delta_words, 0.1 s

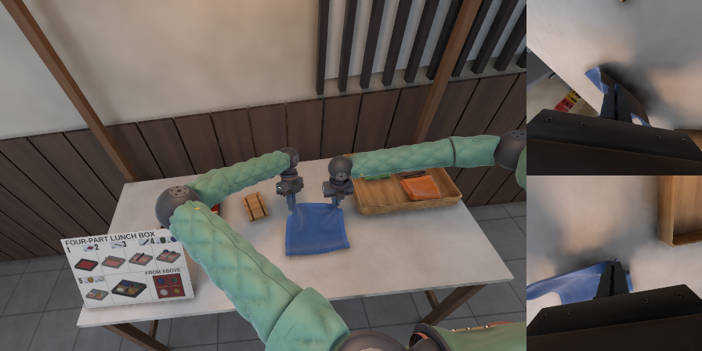R 198 967 694, 0 100 -1, 100 0 6, 4. L 19 961 682, 2 88 -47, 73 31 61, 3. Base. Camera 1878, -8 74 67, 99 10 0

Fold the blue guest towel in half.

R left 2 down 27 away 25 tipaway 0 close 3 L left 2 down 27 away 25 tipaway 0 close 3 B500500500
